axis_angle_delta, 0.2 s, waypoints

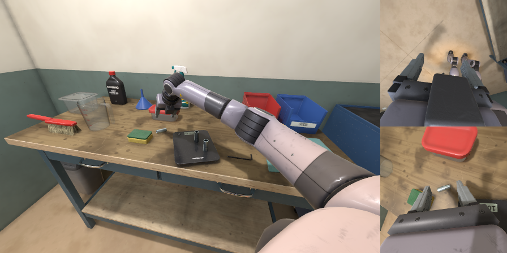R 719 -278 1007, 62 -3 -78, -23 -96 -15, 62. L 484 369 1061, 0 0 -100, 0 -100 0, 94. Camera 135 -48 1290, 74 -46 -49, -53 -85 0

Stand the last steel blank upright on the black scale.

right position: 2.3 1.4 -3.3; rotation: -0.62 -0.59 0.51 11.5
